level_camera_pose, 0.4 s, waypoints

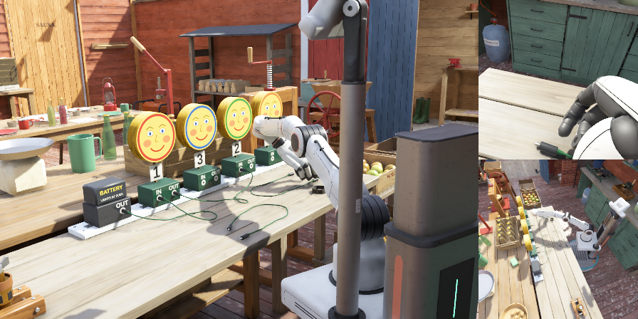R 280 587 1901, 34 88 32, 70 0 -71, 20, tips 24 38 154, 24 96 156, 9 62 105, -14 57 94, -30 55 84. Base. Camera 609, -1 26 97, 100 3 0
R570647725534588532570500429020t500500500i500500500m500500500r500500500l500500500 B500500500

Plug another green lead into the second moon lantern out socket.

R570648725534588532570499428020
